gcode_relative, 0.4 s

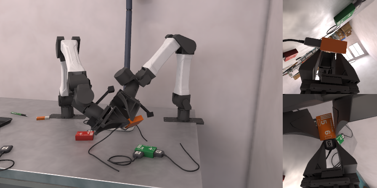R 359 35 90, -3 79 -61, 48 55 68, 34. L 336 55 86, 87 -18 -45, 47 56 68, 44. Camera 1211 153 411, -97 -6 -24, -6 100 1

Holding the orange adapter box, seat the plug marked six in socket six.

T1 G91 G1 X-0.8 Y1.7 Z-0.5 A-0.3 B-0.3 C0.1 S23.8
T2 G91 G1 X-0.9 Y1.6 Z-0.6 A0.2 B0.3 C0.4 S34.5
